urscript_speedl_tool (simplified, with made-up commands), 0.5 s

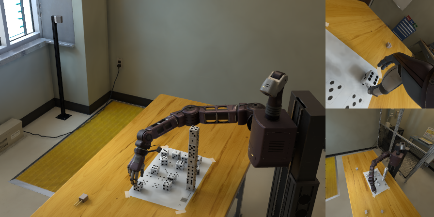R -87 1201 1555, 0 100 0, -41 0 -91, 57, tips 13 4 105, 20 74 106, 5 74 105, -8 34 55, -18 33 50. Base. Camera 1261, 1 47 88, 100 -2 0

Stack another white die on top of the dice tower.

speedl(in_tool([-0.001, -0.001, 0.049, 0.01, -0.01, 0.00]), a=5)
rq_move(104)
set_thumb([-0.002, 0.008, 0.000])
set_index([0.000, -0.008, 0.001])
set_middle([0.001, -0.013, 0.001])
set_ring([0.000, 0.000, 0.000])
set_little([0.000, 0.000, 0.000])
set_base([0.000, 0.000, 0.000])
